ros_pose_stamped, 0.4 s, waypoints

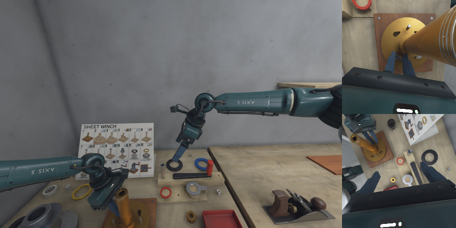R 470 -168 267, 19 39 -90, 90 -44 0, 110. L 440 65 74, -19 -31 -93, -87 50 1, 20. Base. Head -18 19. Camera 113 -29 543, 90 -28 -33, -30 -95 0
right_pose: {position: {x: 0.4702, y: -0.1681, z: 0.2675}, orientation: {x: -0.828, y: -0.515, z: -0.189, w: 0.117}}
right_gripper: {position: 0.1100}
left_pose: {position: {x: 0.4403, y: 0.0646, z: 0.0740}, orientation: {x: 0.492, y: -0.850, z: 0.091, w: 0.162}}
left_gripper: {position: 0.0199}
base: {forward: 0.0000, left: 0.0000, turn_left: 0.000}
head: {pan: -0.306, tilt: 0.340}

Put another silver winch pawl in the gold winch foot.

right_pose: {position: {x: 0.4741, y: -0.1676, z: 0.2654}, orientation: {x: -0.828, y: -0.515, z: -0.187, w: 0.118}}
left_pose: {position: {x: 0.4445, y: 0.0722, z: 0.0432}, orientation: {x: 0.493, y: -0.855, z: 0.085, w: 0.138}}
left_gripper: {position: 0.0004}
base: {forward: 0.0001, left: -0.0002, turn_left: 0.000}
